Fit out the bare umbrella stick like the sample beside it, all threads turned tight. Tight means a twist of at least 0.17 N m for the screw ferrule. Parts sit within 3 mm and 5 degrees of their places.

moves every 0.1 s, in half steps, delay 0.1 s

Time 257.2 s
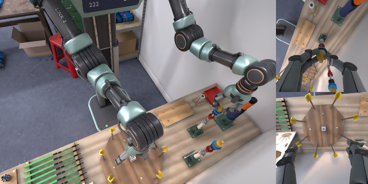C556 R507649287500600500590500544126t500425646i512574647m488574647e462600353 L600640333500600501576500435016t500517646i512485647m488485646e561602400

L496496503500470500500t500503500i500497500m500496500
L498496504500434500500t500504500i500496500m500495500
L498498504500406500500t500504500i500495500
L498498504500392500500m500497500
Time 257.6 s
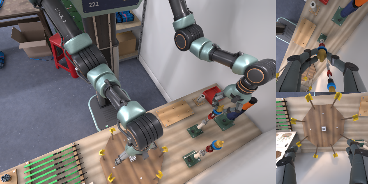C556 R507649287500600500590500544126t500425646i512574647m488574647e462600353 L599639333500600500585500448022t500521646i512482647m488481647e561602400

L498498504501390498500
L498498504501390498500m500499500
L498498504500390500500
L496498503498390499500
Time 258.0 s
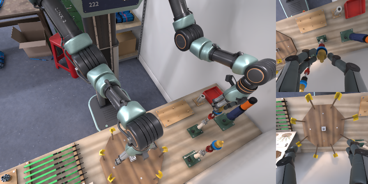C556 R507649287500600500590500544126t500425646i512574647m488574647e462600353 L600639334500600501598500522028t500524646i512478647m488479647e561602400

L496496503500390500500
L496496503500388500500
L498496504500388500500
L496498503501388498500
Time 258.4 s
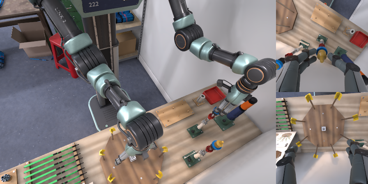C556 R507649287500600500590500544126t500425646i512574647m488574647e462600353 L599639334500600500546500589029t500524646i512478647m488478647e561602401

L496498503500390500500
L495498502500392500500
L496498503500392500500
L495498502500390500500
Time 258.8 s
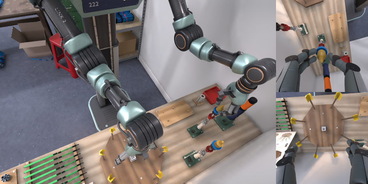C556 R507649287500600500590500544126t500425646i512574647m488574647e462600353 L599639334500600500479500598029t500524646i512478647m488478647e561602401

L497496501501390498500
L497496501501388498500
L497496501498388499500
L496498500498388499500
